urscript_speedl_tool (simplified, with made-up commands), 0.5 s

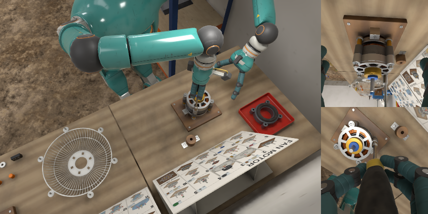R 110 684 426, 1 100 0, -32 0 -95, 15, tips 0 -17 145, 12 15 146, -12 16 146. L 227 796 531, -50 82 -28, 49 -1 -87, 126, tips 0 75 146, 12 -74 147, -12 -74 147. Base. Camera 930, -2 88 47, 100 3 0

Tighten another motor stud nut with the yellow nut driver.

right: speedl(in_tool([-0.002, 0.000, -0.024, 0.00, 0.00, -0.07]), a=5)
right: rq_move(254)
right: set_thumb([0.000, 0.000, 0.000])
right: set_index([0.000, 0.000, 0.000])
right: set_middle([0.000, 0.000, 0.000])
left: speedl(in_tool([0.000, 0.000, 0.000, 0.00, 0.00, 0.00]), a=5)
left: rq_move(0)
left: set_thumb([0.000, 0.000, 0.000])
left: set_index([0.000, 0.000, 0.000])
left: set_middle([0.000, 0.000, 0.000])
set_base([0.000, 0.000, 0.000])
